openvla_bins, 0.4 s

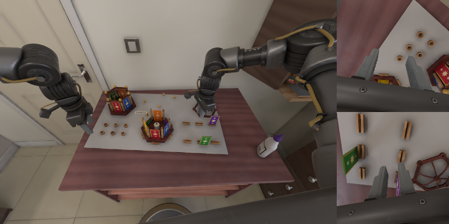R 167 8 683, 0 66 75, -31 -71 63, 20. L -334 59 558, 0 66 75, -33 -71 63, 50. Base. Camera 663, 0 -66 -75

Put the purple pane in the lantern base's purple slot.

178 125 144 127 158 163 45 128 128 128 128 128 128 116 128 128 128
